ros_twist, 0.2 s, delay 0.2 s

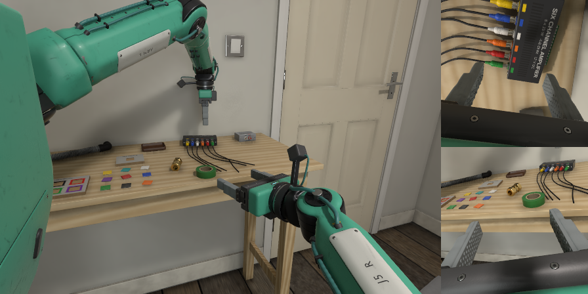R 464 281 79, -26 96 -7, 97 26 -1, 85. L 530 778 109, 0 0 -100, 26 97 0, 75. Camera 246 -203 324, 32 90 -31, 94 -33 0

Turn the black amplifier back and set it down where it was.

right_twist: {linear: {x: 0.000, y: 0.000, z: 0.000}, angular: {x: 0.00, y: 0.00, z: 0.00}}
right_gripper: {position: 0.085}
left_twist: {linear: {x: 0.010, y: -0.016, z: 0.025}, angular: {x: 0.00, y: 0.00, z: 0.00}}
left_gripper: {position: 0.075}
